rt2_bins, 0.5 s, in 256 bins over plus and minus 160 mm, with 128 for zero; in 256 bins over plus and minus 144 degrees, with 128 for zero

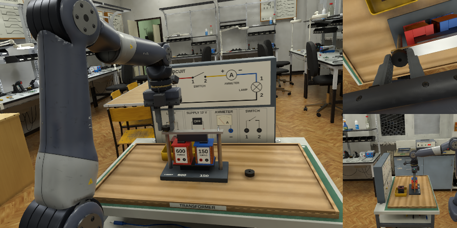R 486 -27 1035, 0 0 -100, 16 -99 0, 27. Camera -216 -352 1294, 88 38 -27, 37 -92 -10

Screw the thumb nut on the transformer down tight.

0 128 128 128 128 128 151 157
